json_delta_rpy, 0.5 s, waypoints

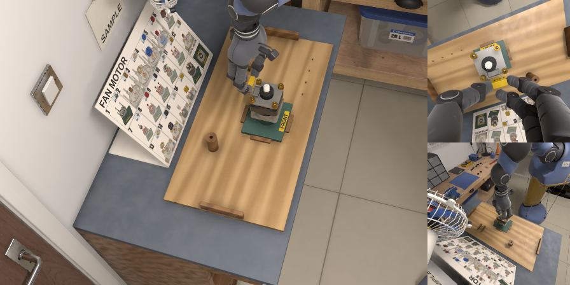R 569 -757 217, 1 0 -100, 89 45 1, 14, tips 0 -22 176, 15 24 178, -15 5 176. Base. Camera 862 10 1330, -11 -49 -87, -92 37 -10

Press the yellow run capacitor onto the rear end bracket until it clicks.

{"arm": {"position": {"x": -12.2, "y": -5.1, "z": -6.8}, "rotation": {"roll": -0.4, "pitch": 0.4, "yaw": 2.4}, "grip": 0.00, "thumb": {"thumb_x": 0.0, "thumb_y": 5.5, "thumb_z": -1.7}, "index": {"index_x": 0.0, "index_y": -8.3, "index_z": -2.4}, "middle": {"middle_x": 0.0, "middle_y": 0.7, "middle_z": 0.0}}, "base": {"forward": -0.1, "left": 0.0, "turn_left": 0.0}}
